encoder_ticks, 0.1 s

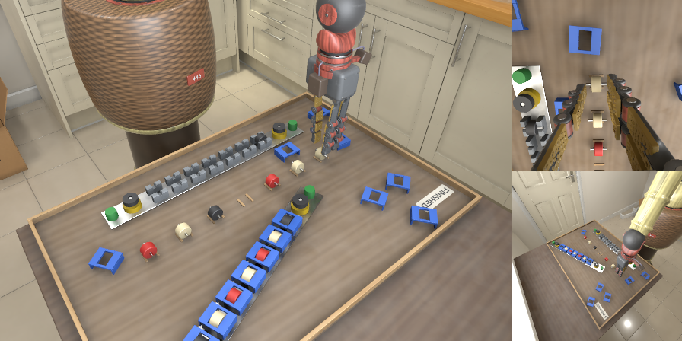R joints 2 29 39 82 0 31 101, 612 -21 63, -1 0 -100, 97 -22 -1, 30. Torso joints 367. Base. Camera 940 -641 599, -48 57 -67, 78 63 -2
2073,2381,2488,2975,2048,2397,3194,30,367,0,0,2048

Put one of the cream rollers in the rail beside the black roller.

2073,2384,2489,2974,2047,2395,3190,30,367,0,0,2048
